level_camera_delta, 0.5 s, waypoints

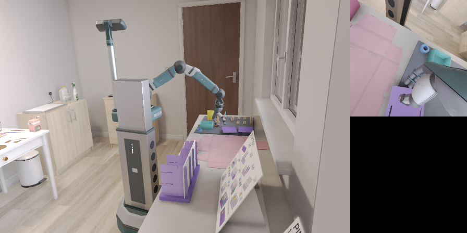R 327 588 1758, 47 82 -33, -69 58 44, 28, tips 15 25 124, 21 68 125, 4 68 125. Base. Camera 669, -1 28 96, 100 5 0

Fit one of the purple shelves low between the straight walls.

R502540500500500500499t500500500i500500500m500500500 B500500500
